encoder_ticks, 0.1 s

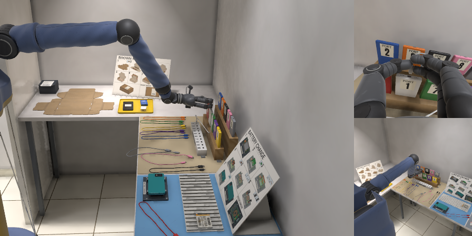R joints 12 100 -72 82 -5 -63 -123, 343 -1252 205, 10 -99 -14, -99 -11 12, 0, tips 0 -13 160, 15 4 159, -15 10 162. Torso joints 847. Base. Camera -1654 -1014 1012, 91 -2 -42, -1 -100 3
2189,3187,1234,2982,1994,1331,648,0,0,-13,160,15,4,159,-15,10,162,847,0,0,2048

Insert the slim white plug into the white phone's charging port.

2186,3184,1233,2980,2000,1329,650,0,0,-7,157,15,5,159,-15,4,159,847,0,0,2048
